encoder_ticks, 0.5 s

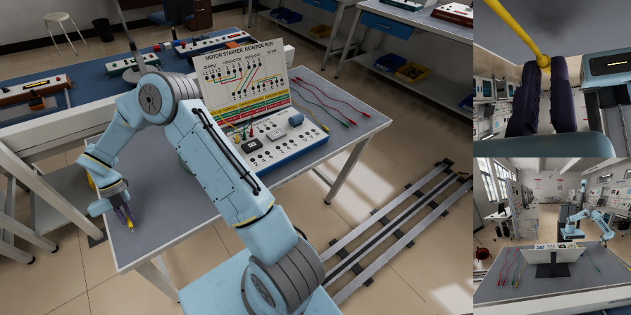R joints -6 55 35 95 -32 79 -161, 439 259 844, -57 0 -82, 1 -100 0, 10. Torso joints 496. Base. Head -32 49. Camera 6 144 1481, 56 -34 -76, -52 -85 0
1982,2675,2448,3127,1680,2944,215,10,496,0,0,2048,1688,2608

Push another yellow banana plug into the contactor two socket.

2169,2504,2616,3292,1500,2914,140,0,497,0,0,2048,1688,2608
